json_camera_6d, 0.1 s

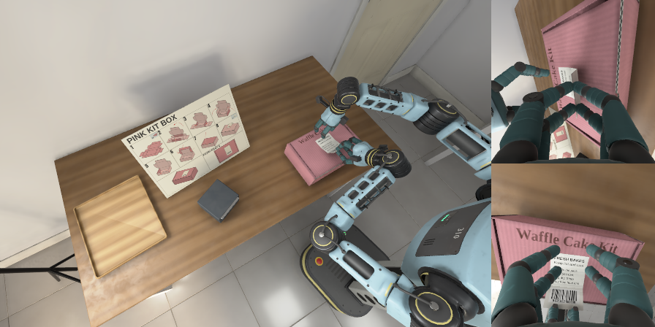R 324 -140 915, -2 41 91, 75 -59 28, 36, tips 19 -26 131, 19 26 131, -19 26 131, -19 -26 132. L 379 -60 873, -33 -28 90, 24 90 37, 0, tips 19 6 130, 19 -7 130, -19 -2 129, -19 11 129. Base. Camera 898, 1 -42 -91
{"right": {"position": [0.324, -0.140, 0.915], "rotation": [-0.658, -0.691, 0.298, 0.753, -0.595, 0.282], "gripper": 0.036, "thumb": [0.019, -0.026, 0.131], "index": [0.019, 0.026, 0.131], "middle": [-0.019, 0.026, 0.131], "ring": [-0.019, -0.026, 0.132]}, "left": {"position": [0.379, -0.060, 0.873], "rotation": [0.912, -0.338, 0.231, 0.241, 0.899, 0.365], "gripper": 0.000, "thumb": [0.019, 0.006, 0.130], "index": [0.019, -0.007, 0.130], "middle": [-0.019, -0.002, 0.129], "ring": [-0.019, 0.011, 0.129]}, "base": [0.000, 0.000, 0.000]}

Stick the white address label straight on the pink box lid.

{"right": {"position": [0.336, -0.120, 0.913], "rotation": [-0.658, -0.688, 0.305, 0.753, -0.594, 0.283], "gripper": 0.036, "thumb": [0.019, -0.026, 0.131], "index": [0.019, 0.026, 0.131], "middle": [-0.019, 0.026, 0.131], "ring": [-0.019, -0.026, 0.132]}, "left": {"position": [0.381, -0.049, 0.885], "rotation": [0.912, -0.338, 0.231, 0.241, 0.900, 0.364], "gripper": 0.000, "thumb": [0.019, 0.001, 0.128], "index": [0.020, -0.002, 0.128], "middle": [-0.018, 0.001, 0.128], "ring": [-0.018, 0.008, 0.127]}, "base": [0.000, 0.000, 0.000]}
